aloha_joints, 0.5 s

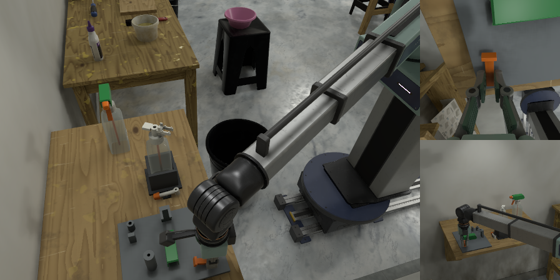R joints -28 85 232 231 0 -85 -144, 861 434 839, 0 -1 -100, -13 -99 1, 12. Torso joints 654. Camera 954 719 1543, -20 -67 -72, -96 28 1
[-0.492, 1.487, 0.232, 0.231, -0.005, -1.489, -2.517, 0.12, 0.654]

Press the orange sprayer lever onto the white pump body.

[-0.489, 1.530, 0.187, 0.186, -0.274, -1.311, -2.363, 0.00, 0.654]
